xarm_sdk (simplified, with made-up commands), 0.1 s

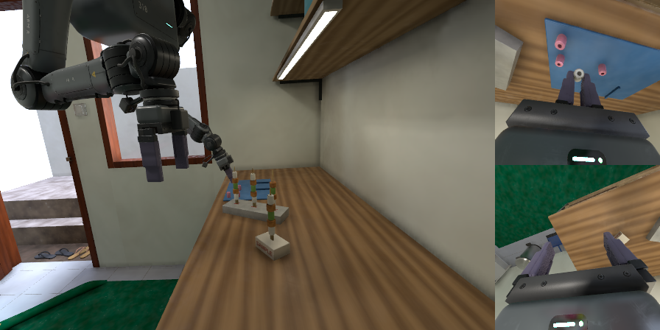R 239 -290 298, 0 0 -100, 0 100 0, 94. L 187 352 88, 40 9 -91, -22 98 0, 17. Base. Camera 488 -696 394, -20 96 -21, 98 20 -6
right.set_servo_cartesian([239.2, -289.7, 298.0, 180.0, 0.1, -179.9])
right.set_gripper_position(850)
left.set_servo_cartesian([187.0, 352.1, 88.5, -179.9, 24.3, -167.4])
left.set_gripper_position(152)
base.move(0.0, 0.0, 0.0)

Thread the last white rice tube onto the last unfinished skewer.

right.set_servo_cartesian([239.3, -289.9, 298.1, 180.0, 0.1, -179.9])
left.set_servo_cartesian([222.0, 325.3, 103.9, -180.2, 14.9, -165.7])
left.set_gripper_position(138)
